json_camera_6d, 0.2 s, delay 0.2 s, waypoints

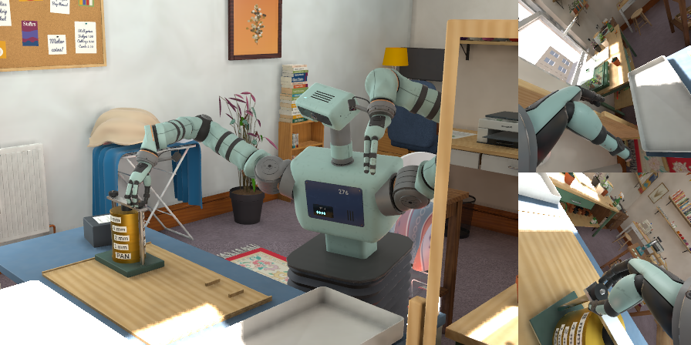R -345 86 1809, -1 97 24, -48 21 -85, 33, tips 12 16 105, 19 61 105, 3 62 105. L 259 -18 1442, 0 97 24, 28 -23 93, 81, tips 13 10 103, 18 -89 104, 3 -90 105. Base. Camera 1557, 1 -97 -24
{"right": {"position": [-0.345, 0.086, 1.809], "rotation": [0.878, 0.122, -0.464, -0.479, 0.206, -0.853], "gripper": 0.033, "thumb": [0.012, 0.016, 0.105], "index": [0.019, 0.061, 0.105], "middle": [0.003, 0.062, 0.105]}, "left": {"position": [0.259, -0.018, 1.442], "rotation": [-0.960, -0.067, 0.271, 0.279, -0.230, 0.932], "gripper": 0.081, "thumb": [0.013, 0.010, 0.103], "index": [0.018, -0.089, 0.104], "middle": [0.003, -0.090, 0.105]}, "base": [0.000, 0.000, 0.000]}

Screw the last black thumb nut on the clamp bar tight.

{"right": {"position": [-0.344, 0.087, 1.809], "rotation": [0.896, 0.113, -0.430, -0.445, 0.212, -0.870], "gripper": 0.033, "thumb": [0.012, 0.017, 0.105], "index": [0.018, 0.061, 0.105], "middle": [0.004, 0.061, 0.105]}, "left": {"position": [0.259, -0.018, 1.442], "rotation": [-0.959, -0.070, 0.275, 0.284, -0.231, 0.931], "gripper": 0.081, "thumb": [0.013, 0.010, 0.103], "index": [0.018, -0.089, 0.104], "middle": [0.003, -0.090, 0.105]}, "base": [0.000, 0.000, -0.001]}
